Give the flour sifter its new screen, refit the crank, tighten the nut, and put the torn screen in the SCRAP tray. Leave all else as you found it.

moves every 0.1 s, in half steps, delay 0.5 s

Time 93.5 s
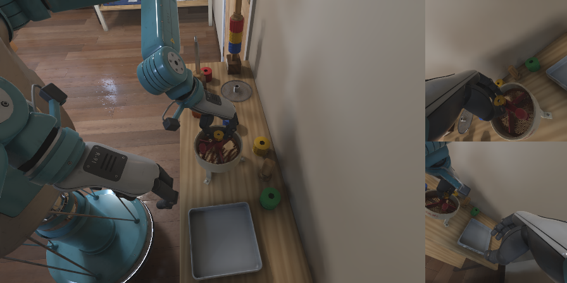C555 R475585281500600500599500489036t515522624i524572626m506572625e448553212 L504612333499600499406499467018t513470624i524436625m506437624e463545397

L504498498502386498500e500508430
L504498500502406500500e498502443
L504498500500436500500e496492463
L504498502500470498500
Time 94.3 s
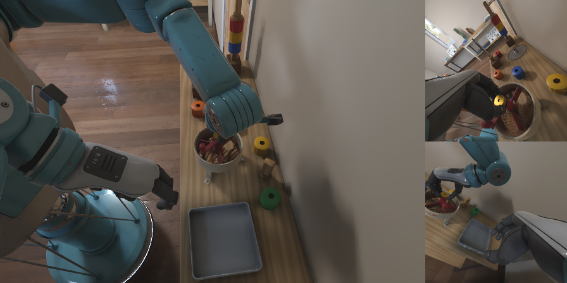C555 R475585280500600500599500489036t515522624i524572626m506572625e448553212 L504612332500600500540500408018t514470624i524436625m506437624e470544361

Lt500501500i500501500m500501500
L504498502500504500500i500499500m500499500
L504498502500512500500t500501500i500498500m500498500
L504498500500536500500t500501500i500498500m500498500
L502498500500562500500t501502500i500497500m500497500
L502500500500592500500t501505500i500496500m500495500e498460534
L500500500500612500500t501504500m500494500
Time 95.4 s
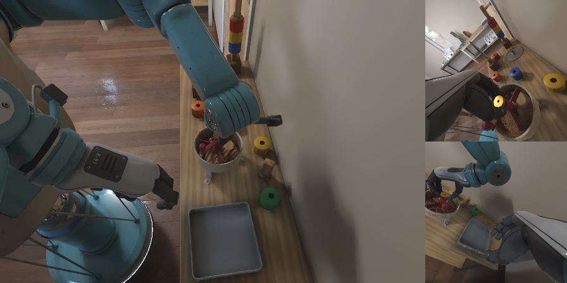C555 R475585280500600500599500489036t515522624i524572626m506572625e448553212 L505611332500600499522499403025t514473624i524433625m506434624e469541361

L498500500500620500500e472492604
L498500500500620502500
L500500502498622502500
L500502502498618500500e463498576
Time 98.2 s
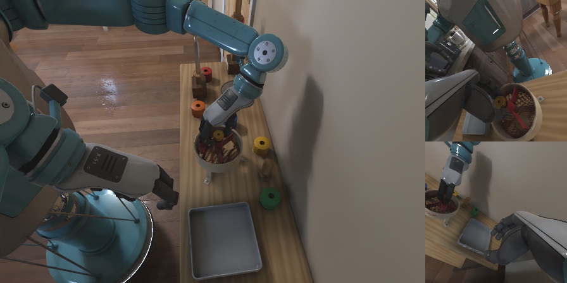C555 R475585280500600500599500489036t515522624i524572626m506572625e448553212 L504611332499600499583501556032t515477624i524430625m506429625e468555379

L500500500502498498500t500496500i500504500m500505500
L500500500502494498500t500501500i500504500m500505500e499492510
L500500500500482500500i500504500m500505500e498492522
L500500500498456500500t501498500i499500500m500501500
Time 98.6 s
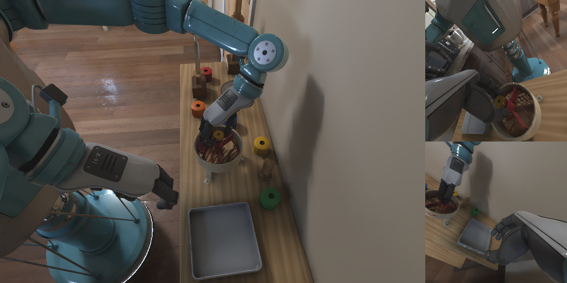C555 R475585280500600500599500489036t515522624i524572626m506572625e448553212 L505611332500600500583500556032t515477624i524430625m506429625e468555379

L502500502500428500500t502488497i499504498m500505497
L502500502500402500500t502478494i498509497m500509496e467494599
L502500500498388500500t502476492i498513496m500512495
L500498500498390500500e455476592
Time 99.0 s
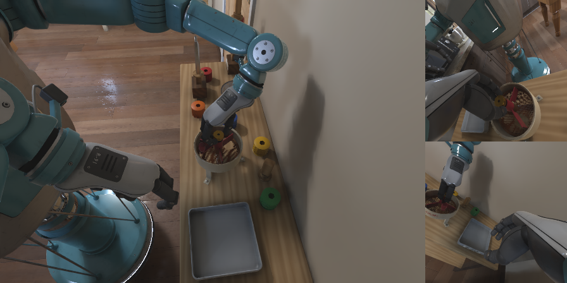C555 R475585280500600500599500489036t515522624i524572626m506572625e448553212 L505611332501600501582499557023t515473624i524434625m506435625e468554380

L500498500498398500500i498513496m499512495e462460570
L500498500498410500500t503477492
L500498500498422498500
L500498500498428500500
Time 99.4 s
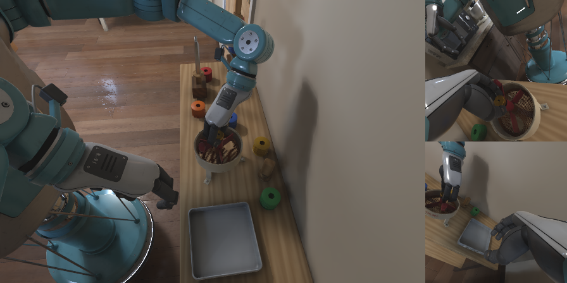C555 R475585281500600500599500489036t515522624i524572626m506572625e448553212 L505612332500600502547498588020t515471624i524435625m506436625e464554394

L500498500498428500500e493484507
L500500498498428500500
L500500498498426500500
L500498498500422500500
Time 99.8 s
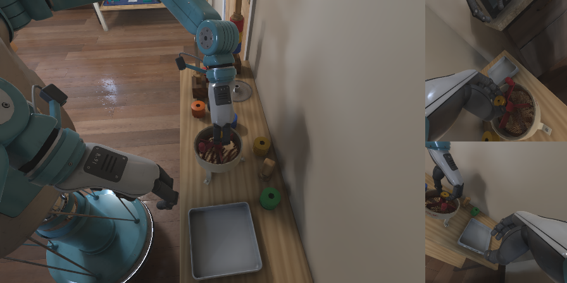C555 R475585280500600500599500489036t515522624i524572626m506572625e448553212 L505612333499600502475498597018t514470624i524437625m506438625e457547409

L502498498500408500500
L502498498500392500500e537508442
L502500498500380500500
L502498498500376500500e545510404
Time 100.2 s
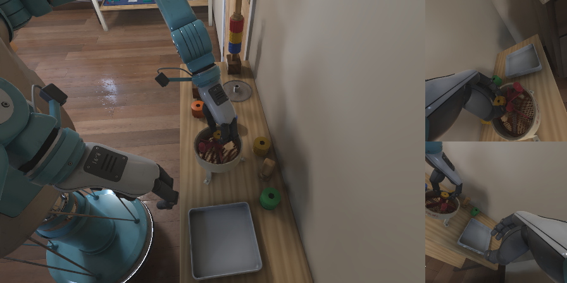C555 R475585281500600500599500489036t515522624i524572626m506572625e448553212 L505612333499600501430499571018t514470624i524437625m505438625e455543411

L502498498500376500500
L502500498502376500500e532516397
L500500498502376500500m500510496e524488392
L500500500504376502500t506476492i498510497e517460389
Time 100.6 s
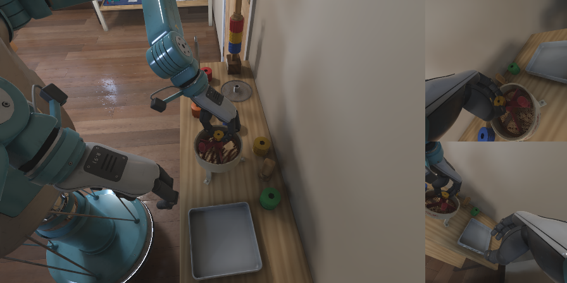C555 R475585281500600500599500489036t515522624i524572626m506572625e448553212 L505612333498600500401498513018t513470624i524437625m505438625e460545404

L500500500502376502500e507460400
L500498500502378500500
L500500500500394500500e501510440
L500500500500416502500e498496449
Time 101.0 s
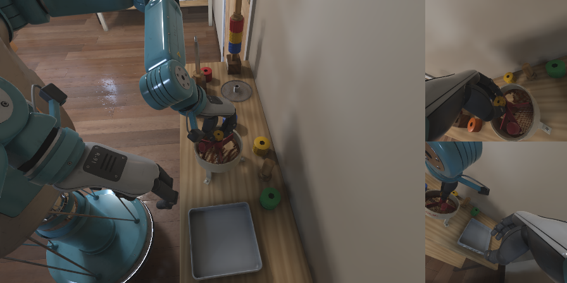C555 R475585281500600500599500489036t515522624i524572626m506572625e448553212 L505612333499600498427498431018t512471624i524438625m505438625e468548385

L500500500500450500500e498486466
L502500500500480500500
Li498512496
hold
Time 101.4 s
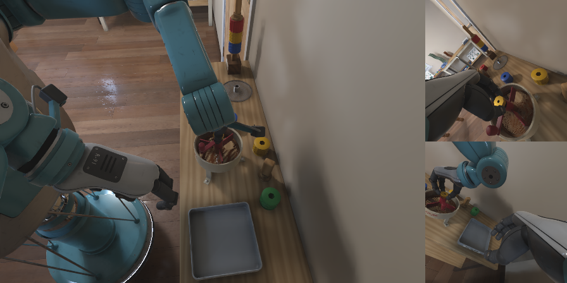C555 R475585280500600500599500489036t515522624i524572626m506572625e448553212 L505611333501600499508499400018t513470624i524437625m505437625e470543365

Lt505481494i498510497m500509497
Lt502493498i499504499m500503499
Lt500501500i500499500m500499500
L500500500498504502500t500501500i500499500
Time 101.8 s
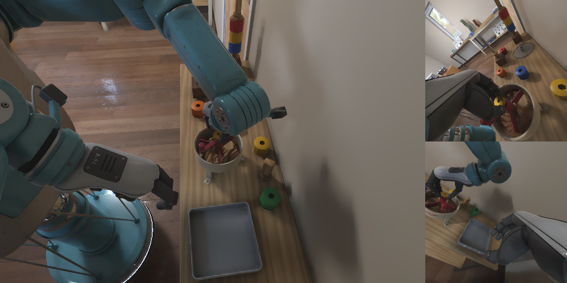C555 R475585280500600500599500489036t515522624i524572626m506572625e448553212 L505611332501600500546499411018t513470624i524437625m505437625e469542358

L500500500498510502500t500501500i500498500m500498500
L500500500500534502500t500502500i500498500m500498500
L500500500500560500500t501505500i500495500m500495500
L500500498500588500500t502505500i499495500m501494500e497460530
L500500500500610500500m501496500
L500500500500620500500t501501500
L498500500500622502500t501500500e488458571
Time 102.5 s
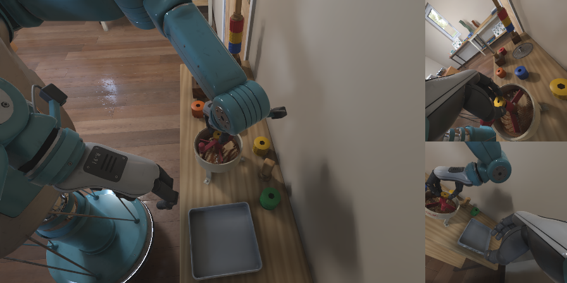C555 R475585280500600500599500489036t515522624i524572626m506572625e448553212 L505611333501600499543499410022t513472624i525435625m505435625e469541359

L498500500500622502500
L498500500500620500500
L498500500500620500500e474498606
L498500498500622500500e469522615
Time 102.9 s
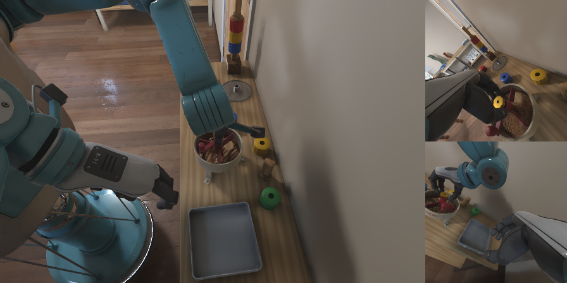C555 R475585280500600500599500489036t515522624i524572626m506572625e448553212 L505611333501600499484499401033t514477624i524430625m506429625e469534365

L500500500498620500500
L502502502498616502500
L504498502498594500500
L500500502498568500500
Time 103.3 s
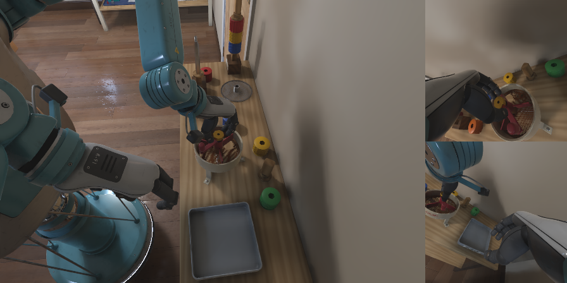C555 R475585280500600500599500489036t515522624i524572626m506572625e448553212 L505611333499600500413499450033t515477624i524429625m506429625e466528382

Re500500502 L502500500500552500500e494480499
L504500500500548500500
L504498500500548500500e500500502
L502500500500552500500e500544520
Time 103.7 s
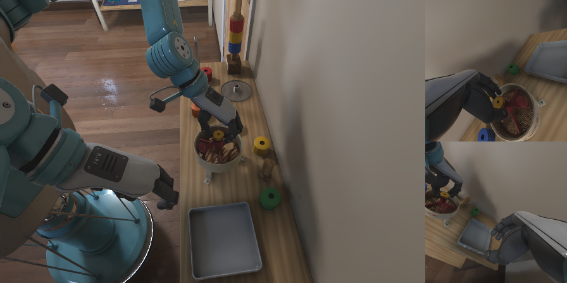C555 R475585281500600500599500489036t515522624i524572626m506572625e448553212 L505611332499600501406498535033t515477624i524429625m506429625e459530402

L502502500500554500500e499574530
L500502502500556500500e502580520
L500500502500556500500e503574508
L500500500500570500500e511578489
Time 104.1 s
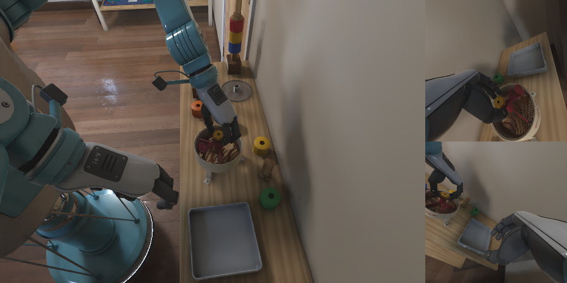C555 R475585280500600500599500489036t515522624i524572626m506572625e448553212 L504611332499600501431499572033t515477624i524429625m506429625e457527404

L500502502500594500500
L500502500500612500500
L500500498500620500500
L500500498500614500500
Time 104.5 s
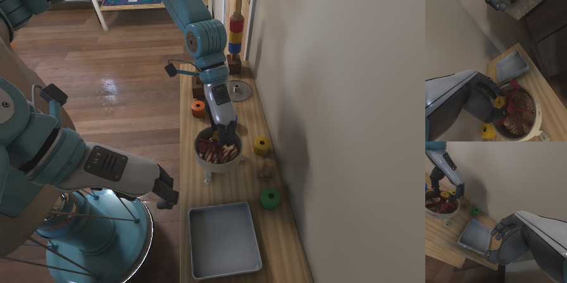C555 R475585281500600500599500489036t515522624i524572626m506572625e448553212 L505611332499600501463499593033t515477624i524429625m506429625e457539408

L500498498500596500500e532498395
L500498498502568498500
L500498500504534496500
hold
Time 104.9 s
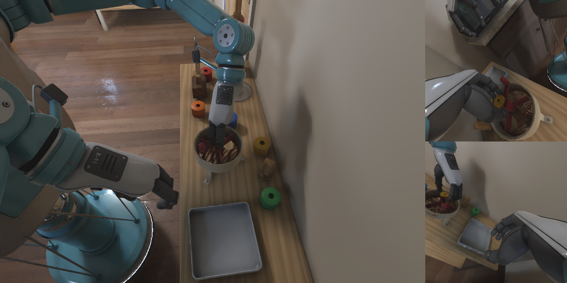C555 R475585281500600500599500489036t515522624i524572626m506572625e448553212 L505611333500600501525499597033t515477624i524429625m506429625e462553401

hold
hold
hold
L502500500500500500500
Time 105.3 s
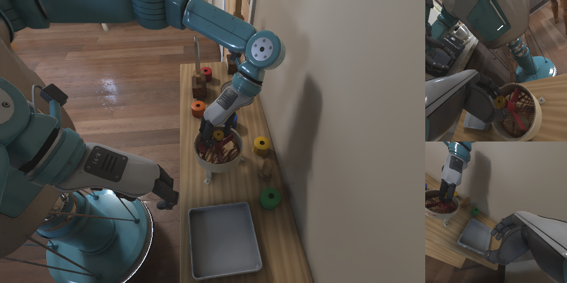C555 R475585280500600500599500489036t515522624i524572626m506572625e448553212 L505611332500600499581501559033t515477624i524429625m506429625e468554381

hold
L502502500
hold
hold
